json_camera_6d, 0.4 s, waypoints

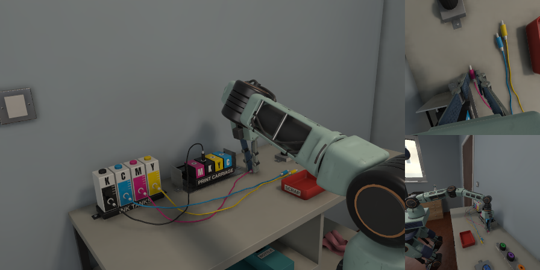R 180 111 1177, 19 90 39, 59 21 -78, 20. Base. Camera 496, -6 -95 -30
{"arm": {"position": [0.180, 0.111, 1.177], "rotation": [0.784, -0.379, 0.492, 0.591, 0.210, -0.779], "gripper": 0.020}, "base": [0.000, 0.000, 0.000]}

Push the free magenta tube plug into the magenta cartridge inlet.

{"arm": {"position": [0.180, 0.114, 1.178], "rotation": [0.784, -0.379, 0.491, 0.591, 0.212, -0.779], "gripper": 0.020}, "base": [0.000, 0.000, 0.000]}
